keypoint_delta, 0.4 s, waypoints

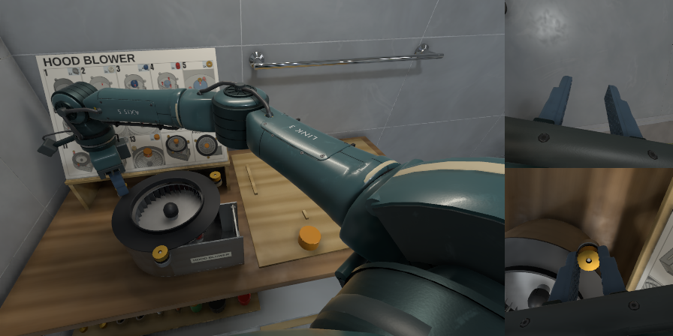R -314 381 388, -1 100 -1, -58 0 82, 23. L -179 919 -458, 34 90 -27, 2 -29 -96, 41. Base. Head -40 40. Camera 1315, 0 64 77, 100 0 0

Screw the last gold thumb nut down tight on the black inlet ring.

R499501500506499491494500509 L500500500500500500500500500 B499500500
